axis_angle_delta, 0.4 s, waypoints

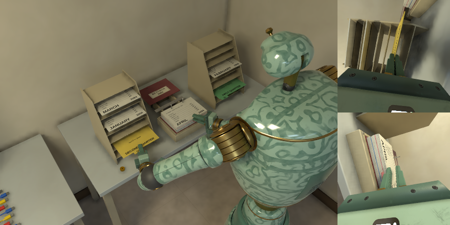R 520 -3 899, 93 35 -12, 12 1 99, 12. L 541 327 879, 94 -33 0, 0 -1 -100, 1. Base. Camera -390 722 2041, 62 -38 -69, -57 -82 -6

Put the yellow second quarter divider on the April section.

right position: 0.1 -8.5 3.5; rotation: 0.09 -0.98 0.15 3.2; gripper: 2.2
left position: -9.9 -0.6 0.3; rotation: -0.22 -0.79 -0.57 0.3; gripper: 0.0
base: 0.0 0.0 0.0
